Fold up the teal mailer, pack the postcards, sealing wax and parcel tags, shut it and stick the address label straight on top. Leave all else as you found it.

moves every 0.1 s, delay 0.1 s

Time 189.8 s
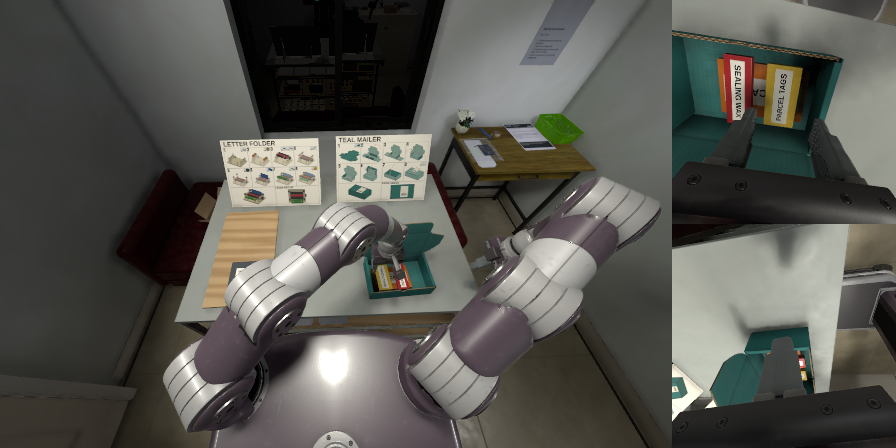C553 R613678343470594513507516402000e597570307 L541692348506600505400506498059e503587311

L478487497507516495500
R499498500500500499510 L479487497507517494500
R496496505499500498508 L480488496507516494500
R491493512498500497523 L479488496507516494500
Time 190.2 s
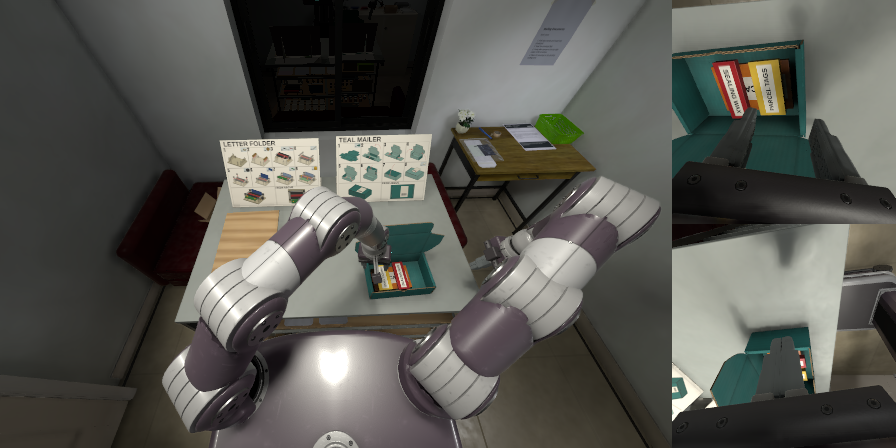C553 R612678344471595513507516401010e597569307 L533687347517598513404514523059e496576309

R485489523497499495500 L478487497508516495500
R479485533496498493526 L478487498508516495500
R476482538495498492500 L478489499508516495500
R475482538494499492515 L479490499507516494500
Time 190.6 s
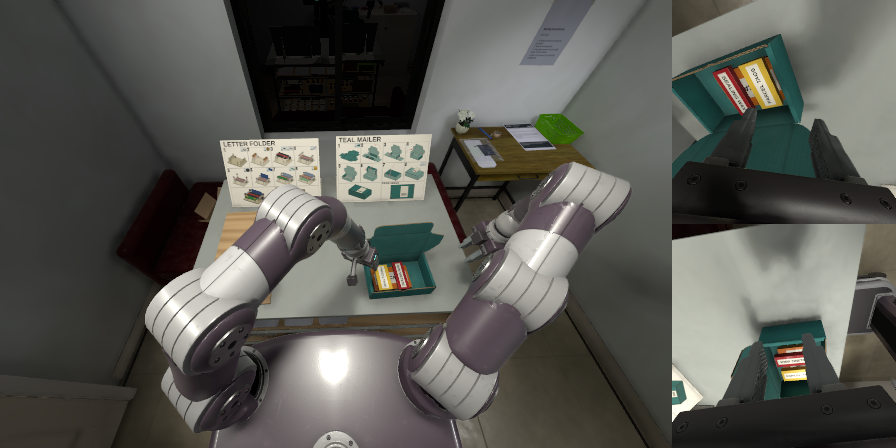C553 R606673355478597507510509401040e589567313 L525682346528594518413517546059e485570304

R473483536495499492500 L481491501507517494500
R469486532496499493505 L483493503508517495500
R461490522497499494500 L484494505508516495500
R454495510498500495500 L485495507508516494500
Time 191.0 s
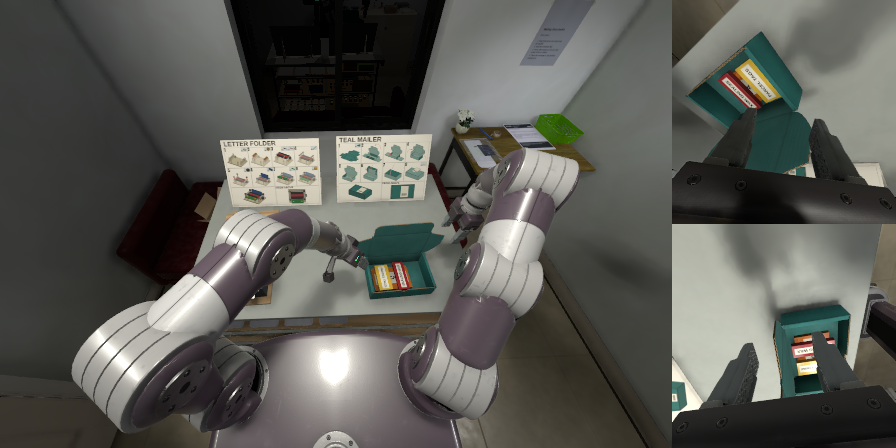C553 R594667370489599499512500401060e578567321 L518678347541589520428518567059e473574296

R450498501500500497500 L486496510508517494500e484512501
R448500495500500498500 L487496513508516494500e488509509
R450501493500500498500 L489498516507516495500e491509516
R449501493501500498500 L490499519508516495497e492510521
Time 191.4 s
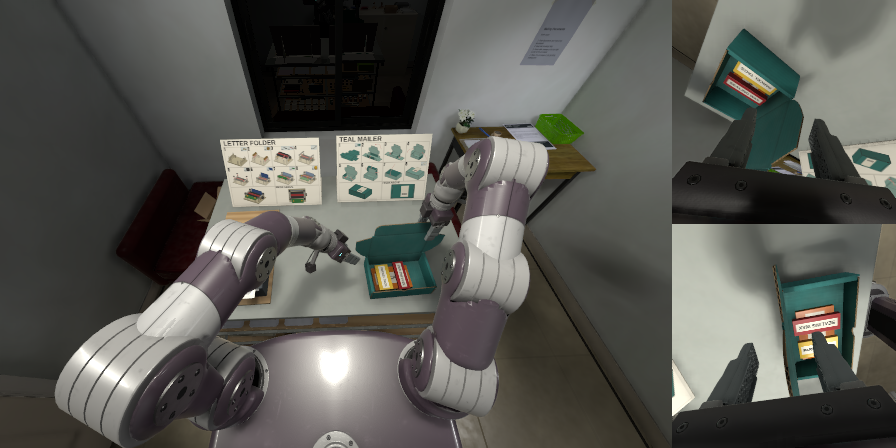C553 R573665370495600498512498401060e565562323 L513676353554582519447515584059e466578295

R449501494501500498500 L491500520508516494500e492511523
R449501494500499498500e483498500 L492501521508516494500e492515523
R451502493500500498500e471497501 L492501521508516494500e492518523
R453501493500500498500 L494501522508515494500
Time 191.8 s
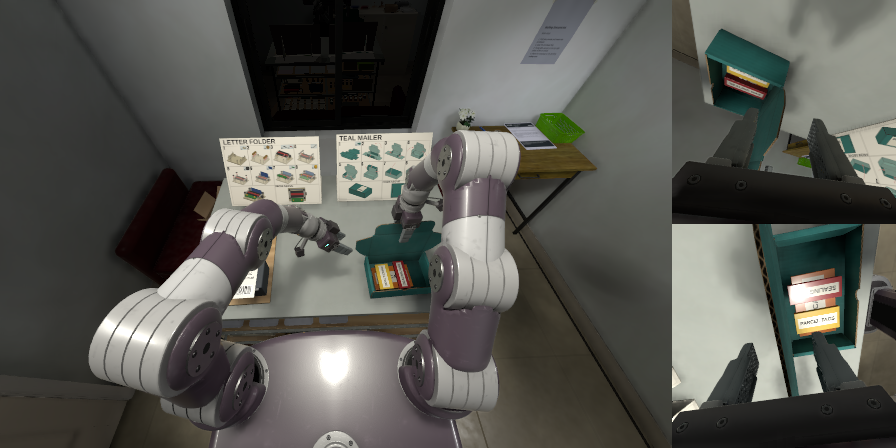C553 R552666368499600498512499401060e552558322 L509675362564575513471509595056e462582304

R463501495 L500504523507513495500
R475501496500500500500 L508507524506511496500
R489500497 L517508520504507497500
R498500498500500501460 L521508515
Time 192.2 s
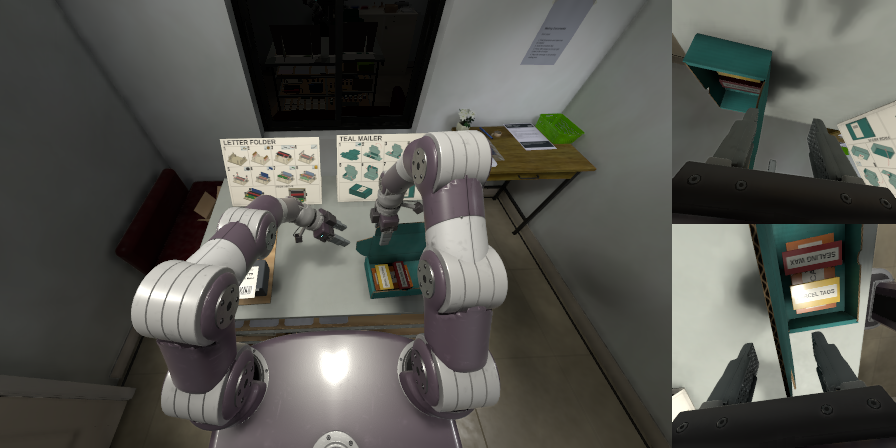C553 R538667366501600499512499401060e542558321 L511678372572570506490502599056e461592314

R501499498500500501460 L518506509
R500499498500500500460 L512503505
R499499499500500500473 L506500502
hold
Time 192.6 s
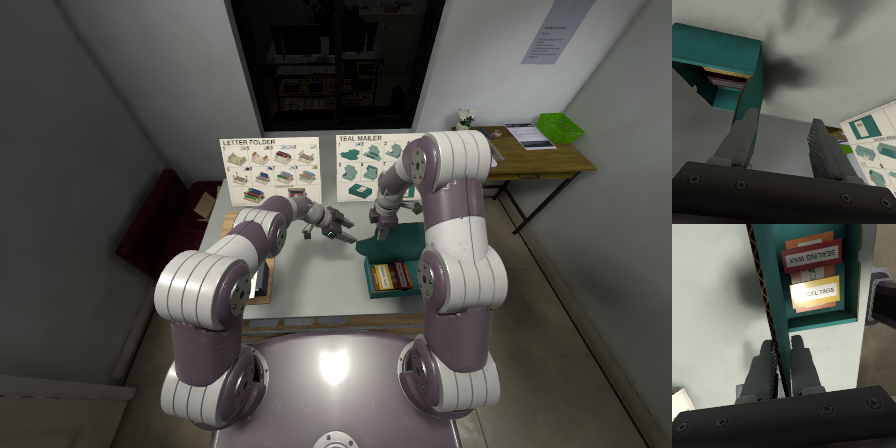C553 R538667366501600499512499401007e541558321 L517681376572569506491501600056e464598319

hold
R500500499
R500501499
R500503498
hold
L500500499
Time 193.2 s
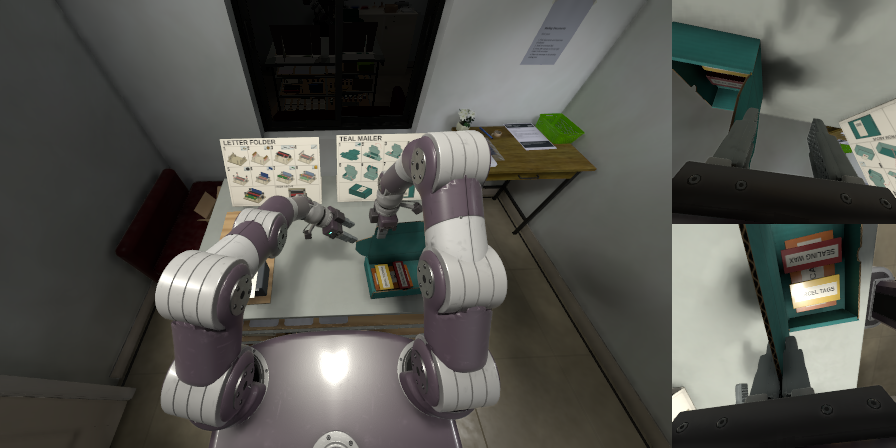C553 R538667367501600499512499401006e542558321 L517681376572569507490501600056e464598319

hold
hold
hold
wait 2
L501499500
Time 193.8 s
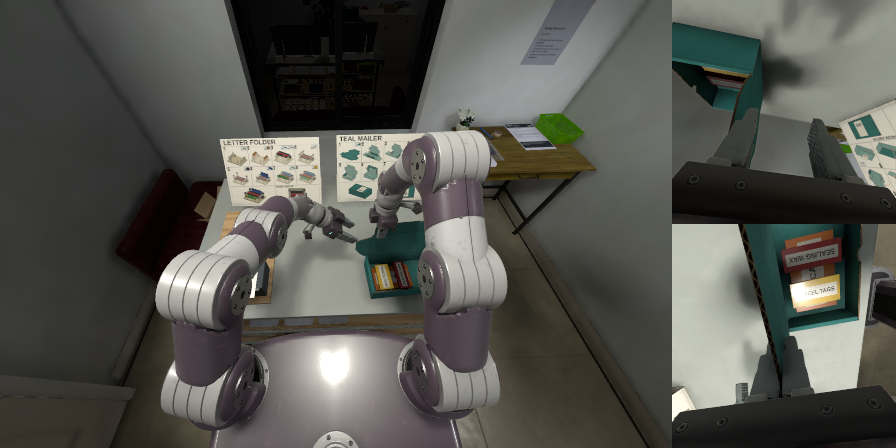C553 R538667367501600499512499401006e542558322 L517681376572569507490501600056e464598319

hold
hold
hold
L501499495
L502499491
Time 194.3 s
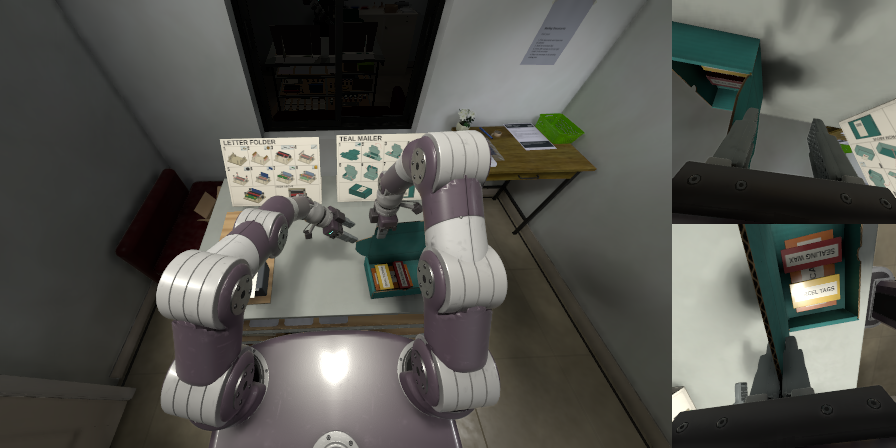C553 R538667367501600499512499401006e542558322 L517681376572569506490501600056e464598319

L504499485
L507499480500500499500
L510499479500500498500
L513500479500501497500
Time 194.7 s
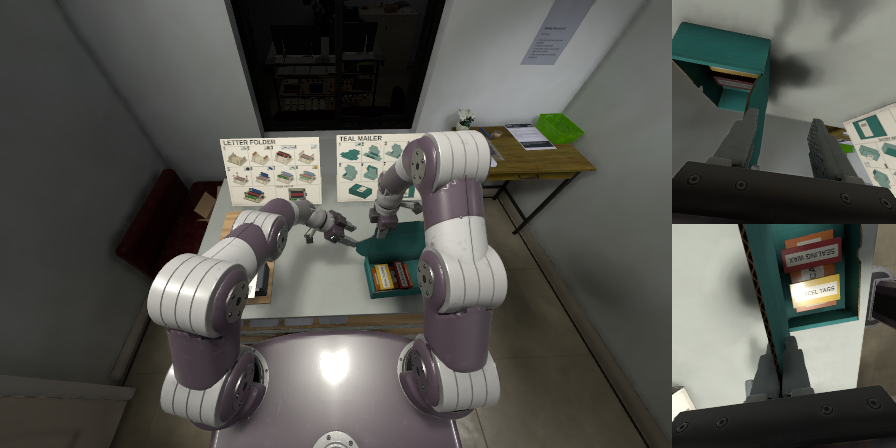C553 R538667367501600499512499401006e542558321 L519681371572569507490501599056e465596316

L518501482
L521501485
L522502489500500499500
L523504492500500498500
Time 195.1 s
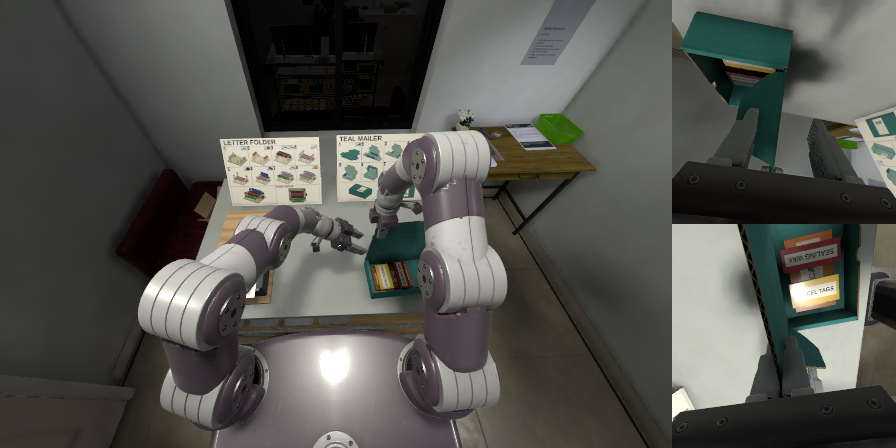C553 R538667367501600499512499401006e542558322 L526681364574567507490501600056e468595312

L524505497500500498500
L525504502500500498497
L523504504500500498500
L520503506501501499482
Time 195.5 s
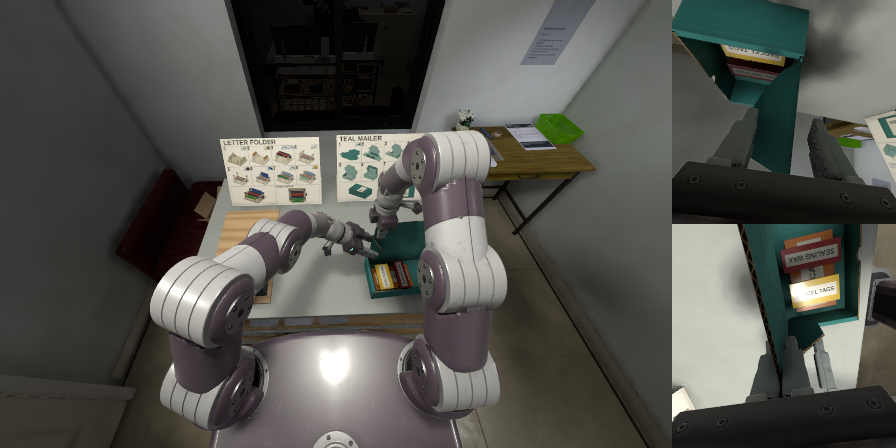C553 R538667367501600499512499401006e542558322 L535683363576565506491501600055e473598312

L513501505501503499500
L507500504500504500500
L502499502500503500500
hold
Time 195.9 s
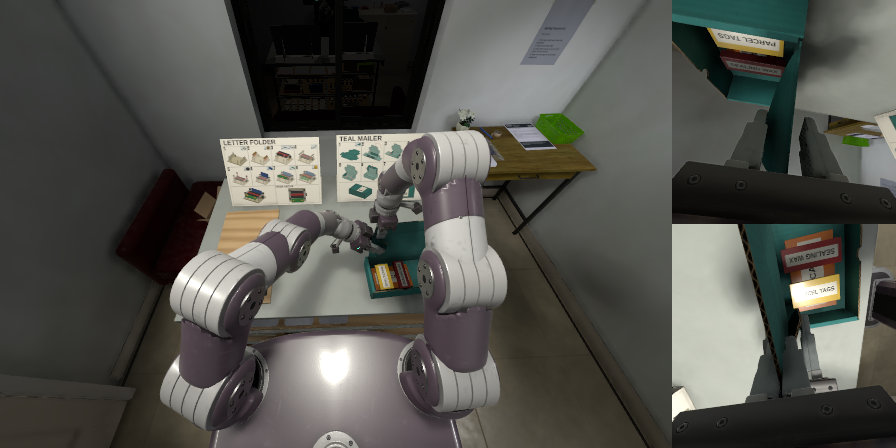C553 R538667367501600499512499401006e542558322 L541684365577564503495501600037e476602315

hold
L500499499500500500463
hold
hold
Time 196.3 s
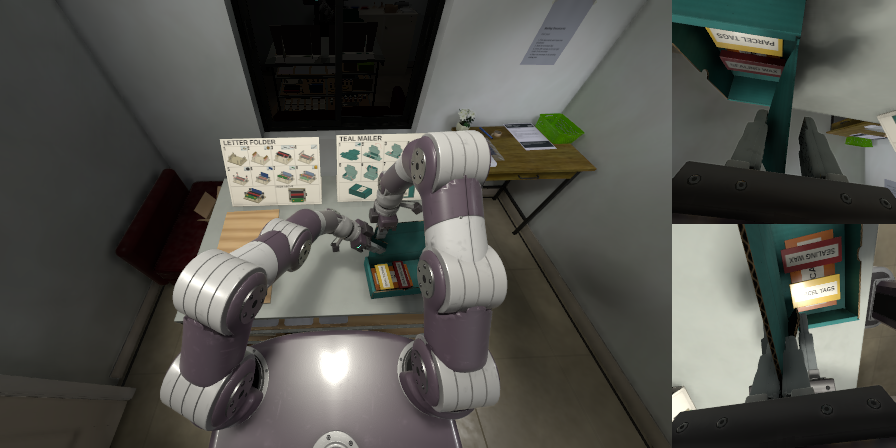C553 R538667367501600499512499401006e542558322 L542684365577564502496501600023e476602315

R500503499
hold
hold
R500503499500500500534
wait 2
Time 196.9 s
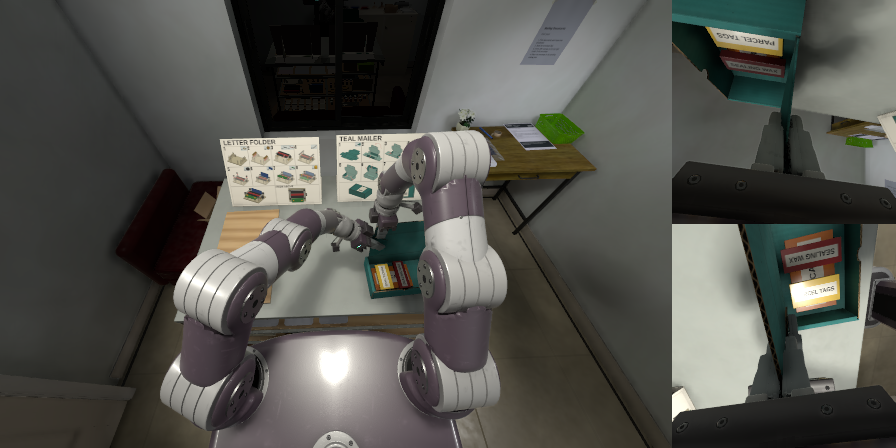C553 R538667367501600499512499401011e542558322 L542684365577564502496501600009e476602315

hold
R504498499
R510498500
R522498502501500500504
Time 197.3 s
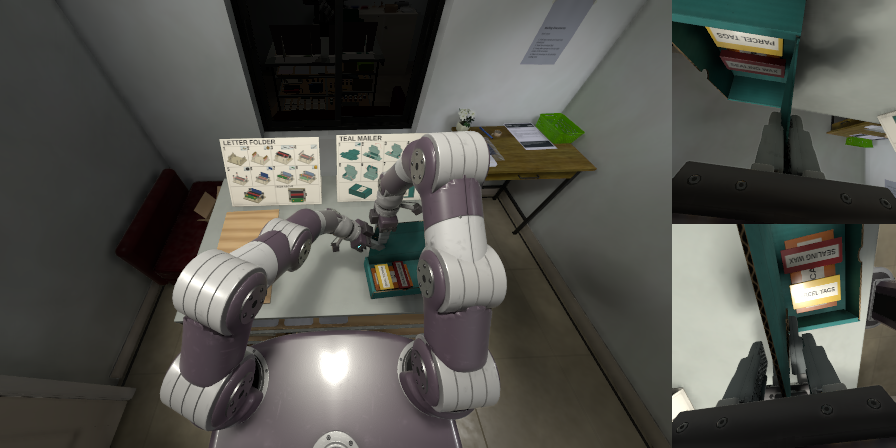C553 R539668367501600499512499401040e542558322 L542684365577564502496501600009e476602315

R535497504501500501500
R543496505501500501504
R546495505502500501500
R547495506502500501503
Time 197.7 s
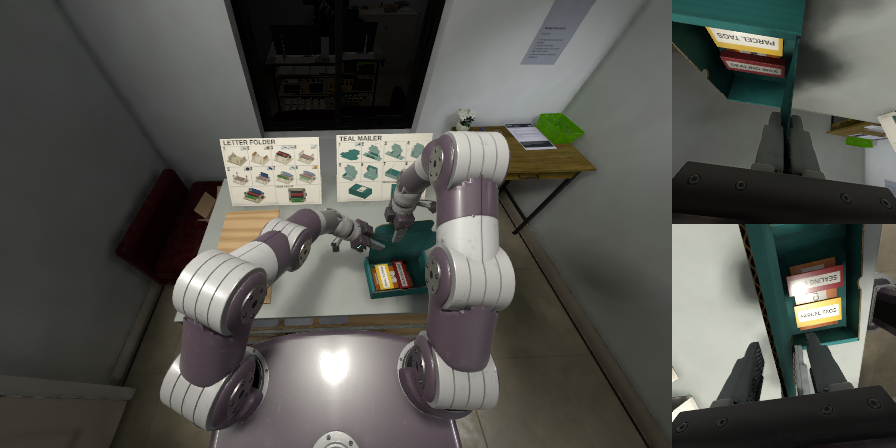C553 R552667368499600500512500401047e550558322 L541684365577564502496501600009e476602315

R547495506
R548496506501500501503
R548496506502500501500
R546496510
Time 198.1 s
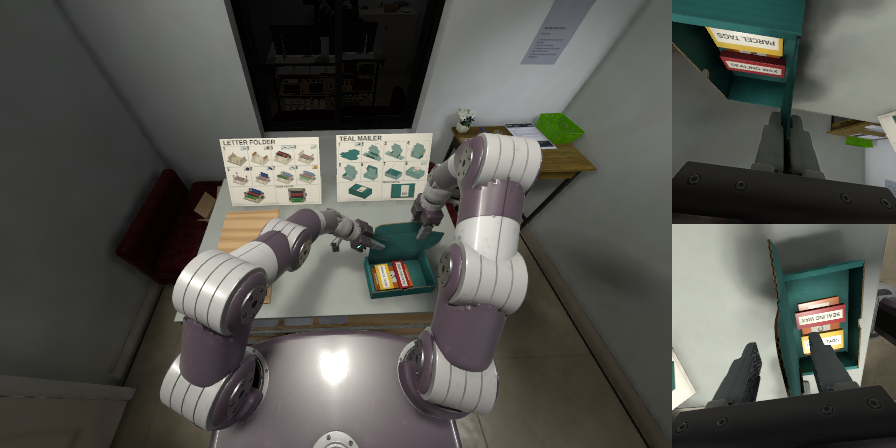C553 R572665371497600502512502401053e562560322 L541684365577564502496501600009e475602315

R542498517502501500500
R534502526
R523508534501500501500
R511516530500500501503
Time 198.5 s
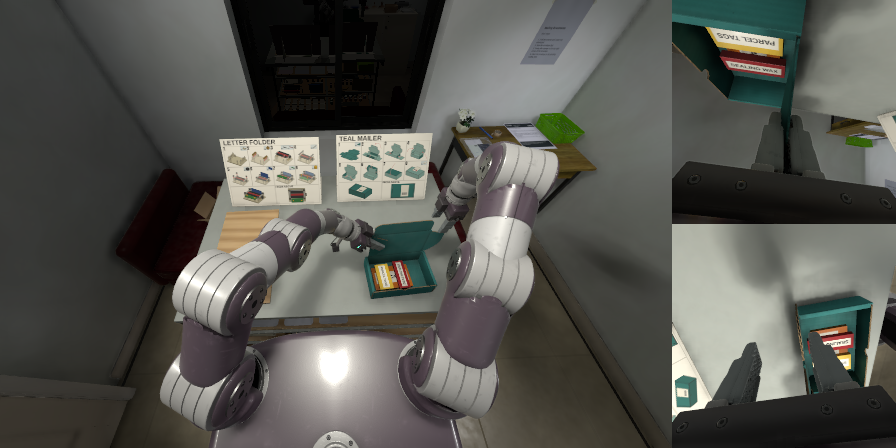C553 R590665379495600504511504401053e572567325 L541684365577564502496501600009e475602315

R502523516499500501500
R496523504498500501500
R495517499498500501500
R497510498
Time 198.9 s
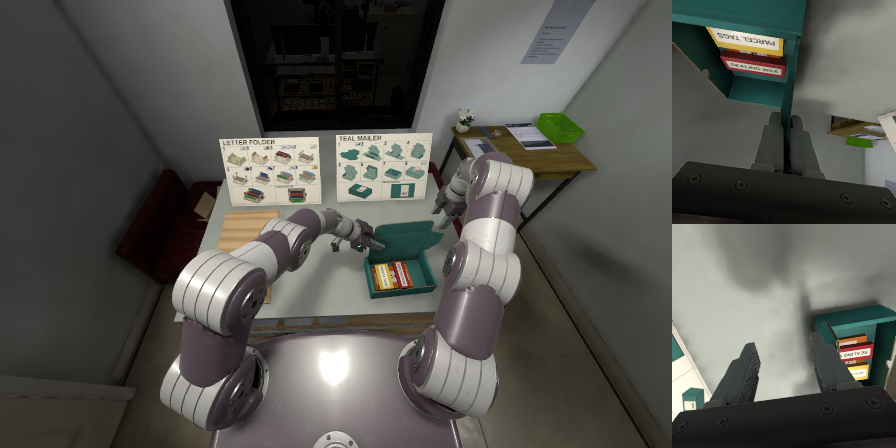C553 R593673386493600501512502401056e574580331 L541684364577564502496501600009e475602314

hold
hold
hold
hold
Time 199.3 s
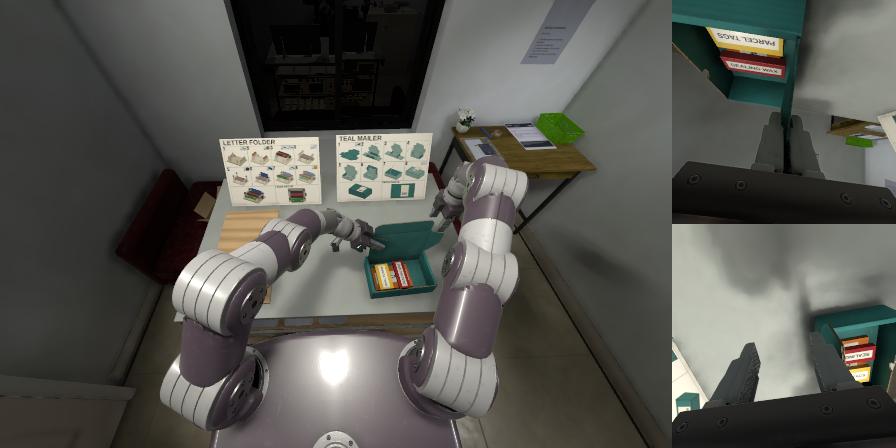C553 R593676386492600501512501401056e575582332 L541684365577564502496501600009e475602315

hold
R498499499
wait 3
R500498496500499501500
R502498492500499502500
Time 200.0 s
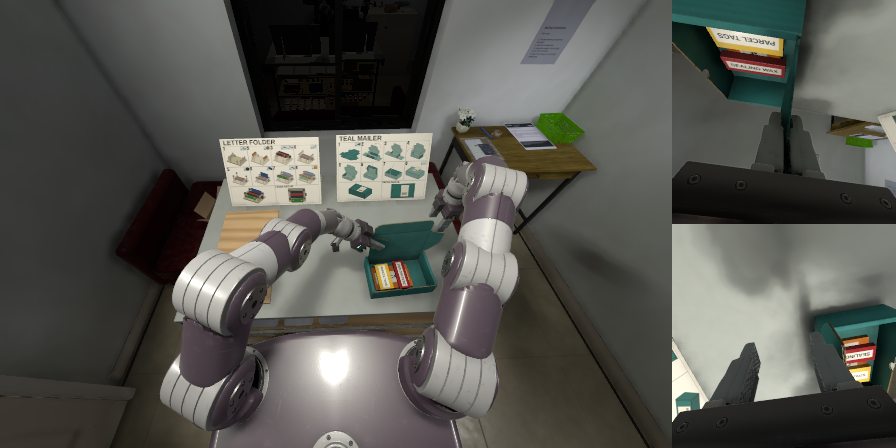C553 R592676386492600501512501401056e575582332 L541684365577564502496501600009e475602314

R503499486499499503500
R503499481499499504500
R500498478498500505500
R496497477497500506500
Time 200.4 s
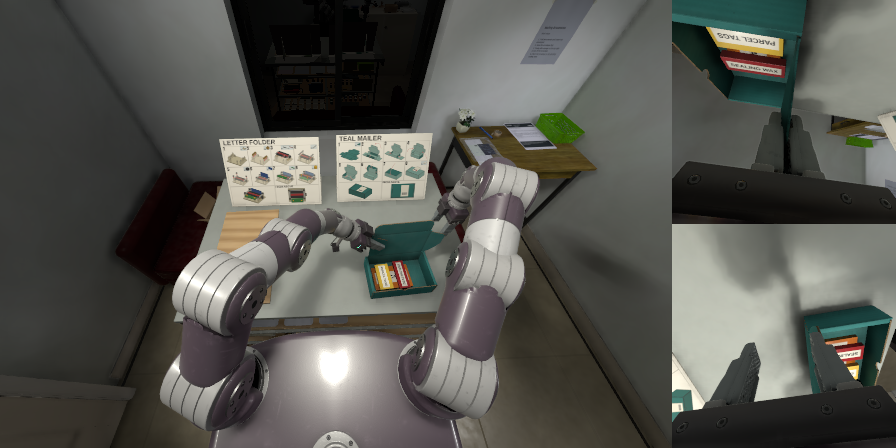C553 R594676381487599499513501401056e577580330 L541684364577564502497501600009e475602315

R489496478497500506500
R484495480498500506500 L499500501501498500500
R480494483498500506500
R478493487498500505500
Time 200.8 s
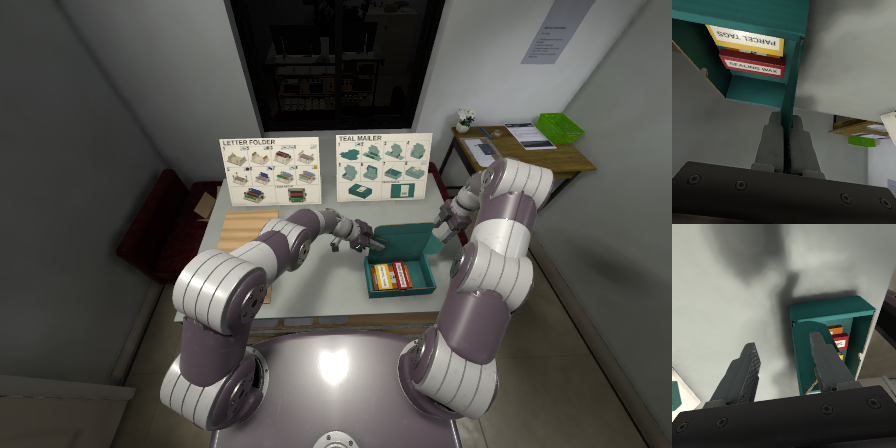C553 R590675373479598497513500401056e578576327 L541684364577563501497501600010e475602315

R477493491
R477494494499500501494 L500500500
R477497498
R479498500500499501479
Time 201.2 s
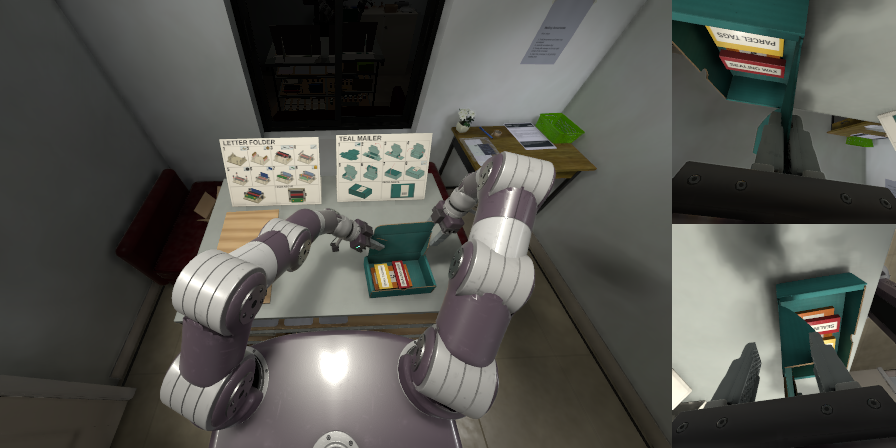C553 R580673370476597496514499401050e574571326 L541684365577564502496501600009e475602315

R486499500500497501500
R493499499500496501500
R497499499500497500500
hold
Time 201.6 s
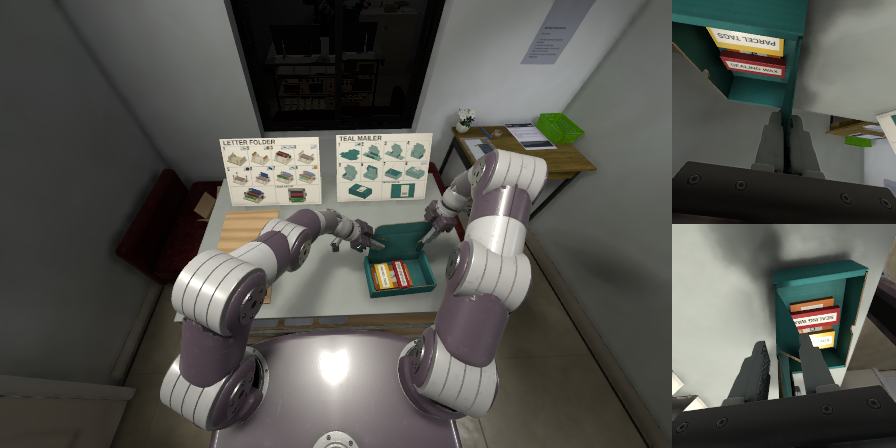C553 R576673370475597494518499402034e572570326 L541684365577564503496501600009e475602314

hold
R499499499500500500466
hold
hold
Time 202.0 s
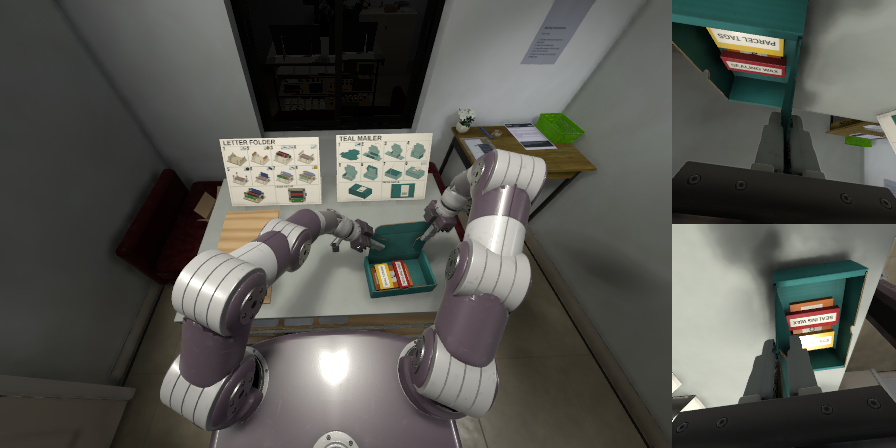C553 R576673370476597494519499402008e571570326 L541684364577564503496501600009e475602314

hold
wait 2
R499498499501499501540
R499498499501499501540
R499498499500499500537
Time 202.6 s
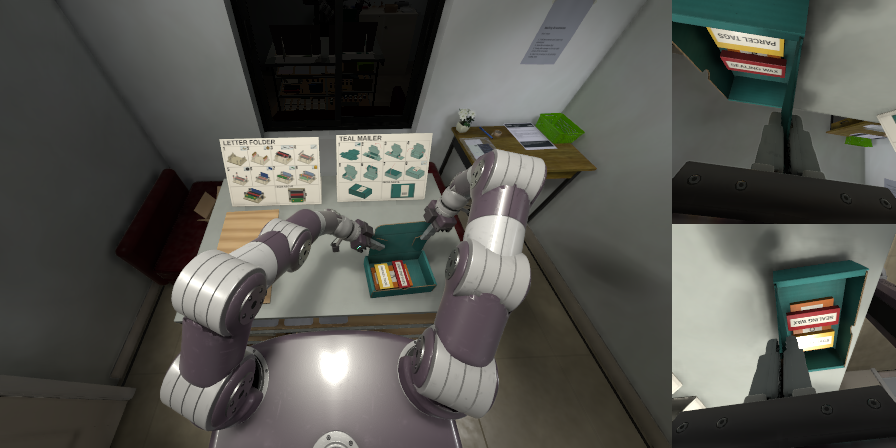C553 R576673370476597494518498402013e571571326 L541684365577564503496500600009e475602314

R499499498500500500500
R502498499
R507496501502501499500
R516493503503502497500
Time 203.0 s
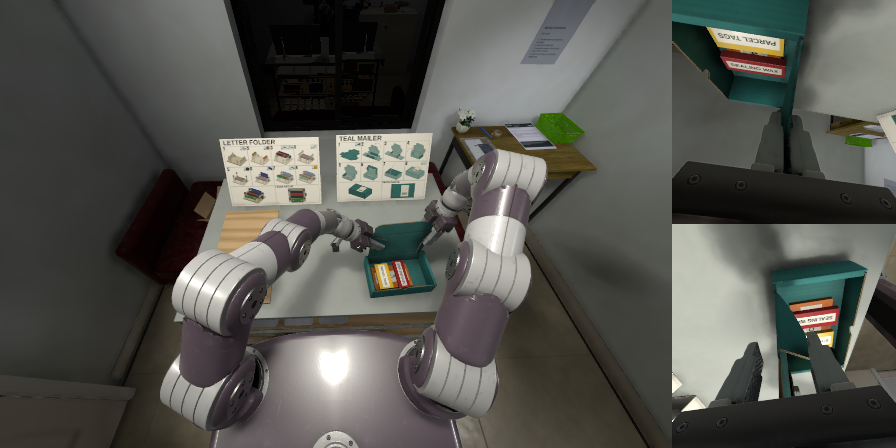C553 R576673370475597494518498402050e572571326 L541684365577564503496501600009e475602314

R525490505505503495500
R525484510508504493496
R515477516512504491500
R501472521515503490496
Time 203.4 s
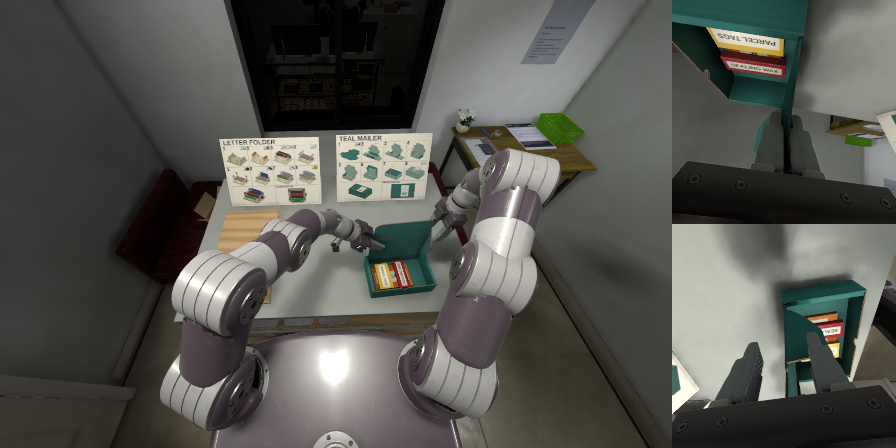C553 R585669373482598502514505401046e574568323 L541684365577564503496501600009e475602314

R489470523517502489500
R474474517513502491500
R459483506507501496500
R449491497502500499500
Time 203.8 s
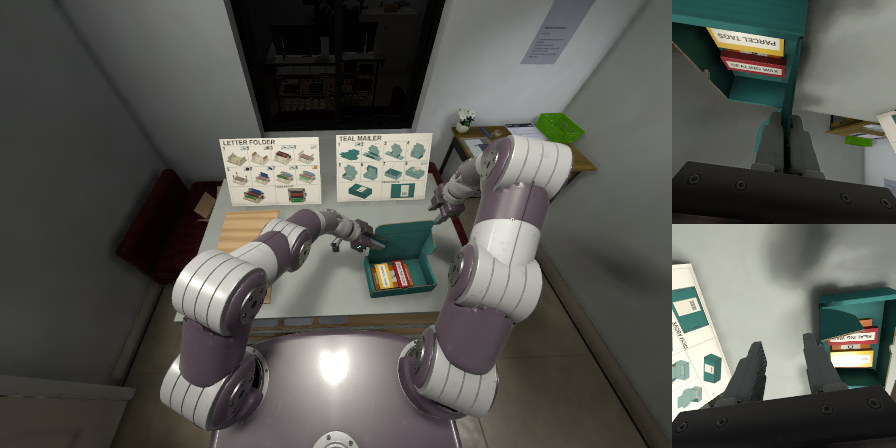C553 R582658382496597523513524404042e566558318 L541684365577564503496501600009e475602314

R445496493499500500500
R446495493
R446496493498500500500
R453496494
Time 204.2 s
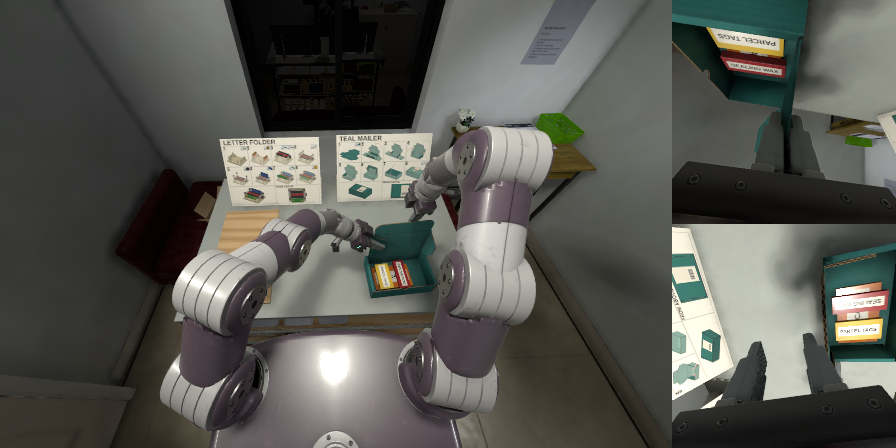C553 R560655380498597525513525404042e554553315 L541684365577564503496501600009e476602315

R466497495
R480498496
R492499497499500501500
hold
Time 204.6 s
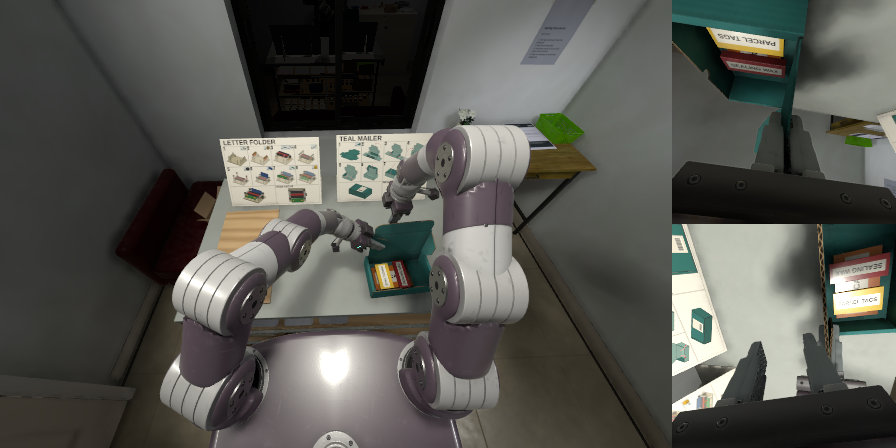C553 R546654379498597524513524404042e547551314 L542684365577564503496501600009e476602315

hold
R499499499
R499498497
R500497493499500500500
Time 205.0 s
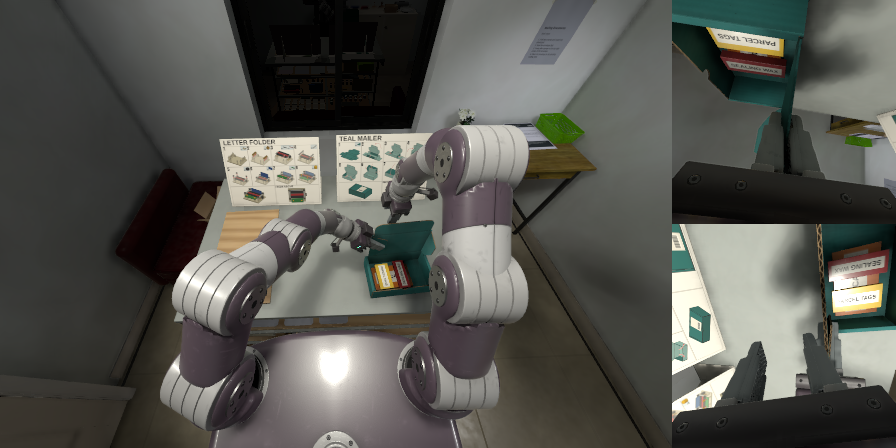C553 R545654378498597523512523403042e546551314 L541684365577564503496501600009e475602314

R501498487497500499500
R502501480495500499500
R502506477492500499500
R502512477490500499500
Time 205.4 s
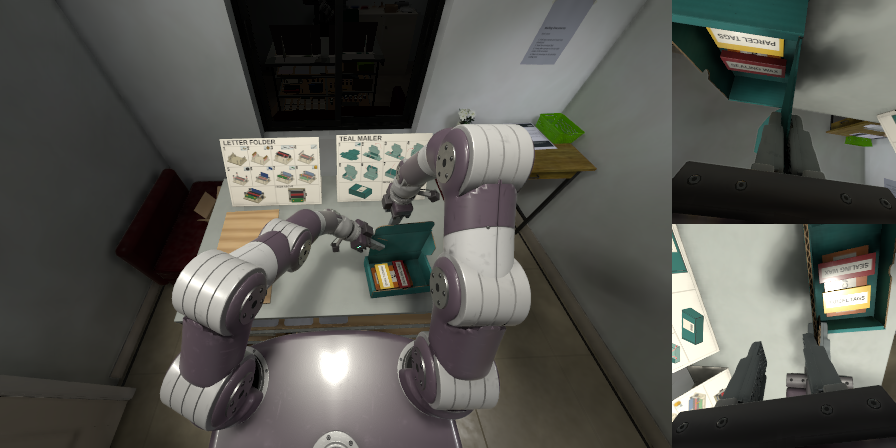C553 R546654374498598519513519403042e547550312 L541684365577564503496501600009e476602314

R502519479490500499500
R502524483490500499500
R501526489491500499500
R500527493494500499500
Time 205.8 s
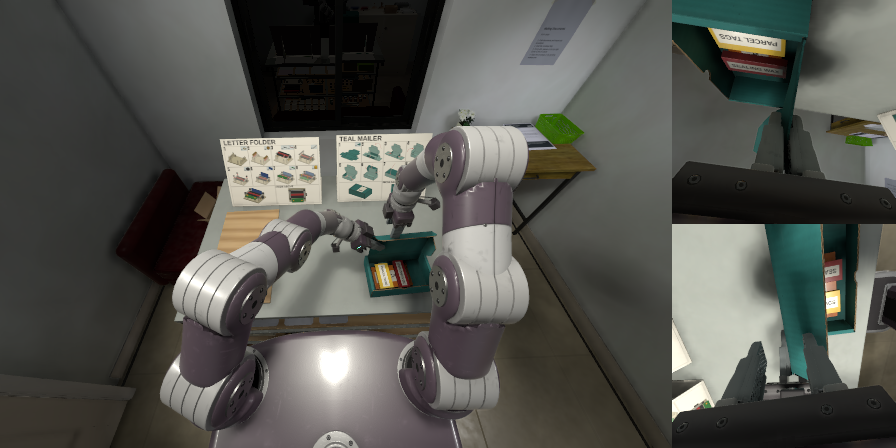C553 R547660366500600505513505401042e547553316 L542684365577564503496500600009e476602315

R500523496497499499500
R500516497
R500510498500500500500
hold
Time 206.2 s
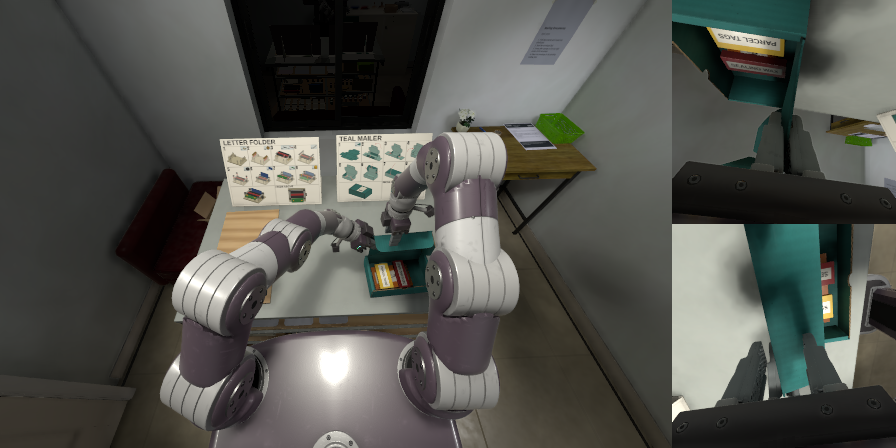C553 R547668364501600499513499401042e546558321 L542684365577564503496500600009e476602315

hold
hold
L499499500500500500540
L499499500500500500540
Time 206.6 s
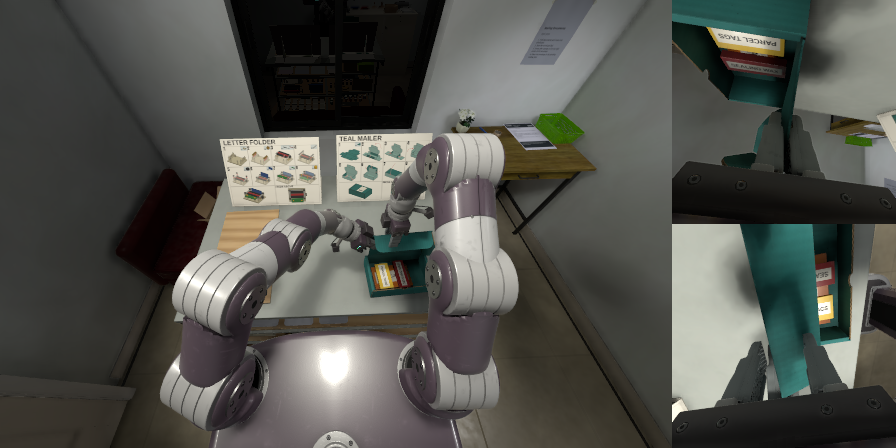C553 R547669364501600499513498401042e547559321 L541684365577564503496500600009e476602315

L499499499499500500540
L500499499499500500515
L500499499
hold
